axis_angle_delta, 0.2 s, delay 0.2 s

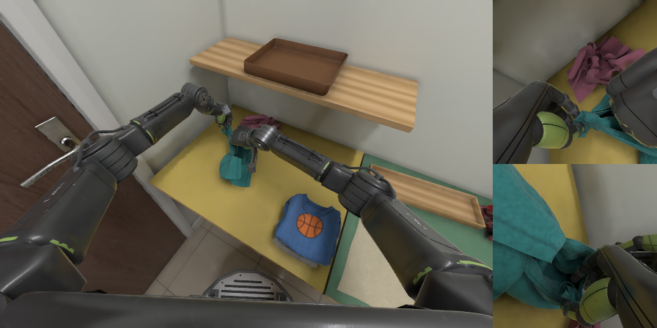R 633 32 44, 55 -17 -82, 31 95 2, 16, tips 15 25 124, 16 69 125, 6 43 74, -10 40 66, -21 39 59. L 677 114 92, -1 0 -100, -87 49 1, 0, tips 17 -46 123, 21 -61 125, 3 -51 127, -13 -50 122, -28 -51 110. Base. Head 2 52. Camera 99 4 605, 61 2 -79, 4 -100 0

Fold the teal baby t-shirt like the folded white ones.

right position: 0.7 0.0 -0.8; rotation: -0.75 0.31 -0.58 3.4; gripper: 1.8; thumb: 0.0 -0.2 0.1; index: 0.0 0.1 0.0; middle: 0.0 0.0 0.1; ring: 0.0 0.0 0.0; little: 0.0 0.0 0.0
left position: 0.0 0.0 0.0; thumb: 0.0 -1.3 -0.6; index: 0.0 0.8 -0.2; middle: 0.1 0.8 -0.4; ring: 0.0 0.0 0.0; little: 0.0 -0.1 0.0
base: 0.0 0.0 0.0
head: 0.1 0.0
